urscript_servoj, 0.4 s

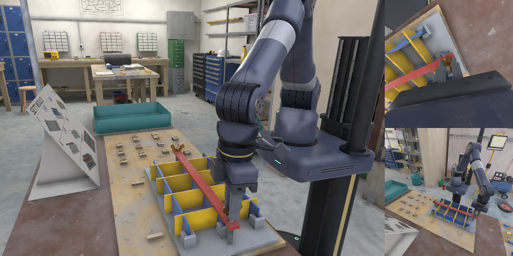R joints -41 49 72 0 59 46, 460 345 106, 0 0 -100, 9 100 0, 17. Torso joints 531. Base. Camera 664 751 434, -26 -91 -32, -96 28 1
servoj([-0.7098, 0.8541, 1.2565, 0.0017, 1.0322, 0.8022])
rq_move(217)
set_torso([0.531])
set_base([0.000, 0.000, 0.0000])

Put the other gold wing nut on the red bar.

servoj([-0.7097, 0.8676, 1.2633, 0.0018, 1.0123, 0.8023])
rq_move(255)
set_base([0.000, 0.000, -0.0001])
